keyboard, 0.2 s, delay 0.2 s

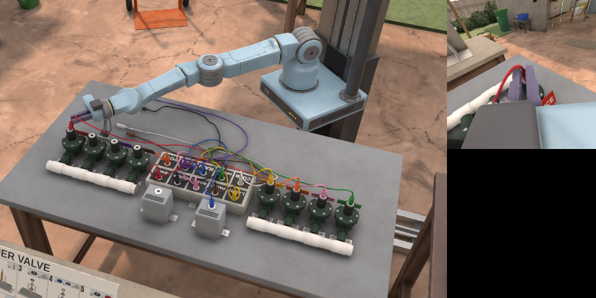R -452 1127 1292, -84 -1 -54, -54 -6 84, 7. Base. Camera 1268, 2 69 72, 100 -3 0

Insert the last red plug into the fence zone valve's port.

> x6
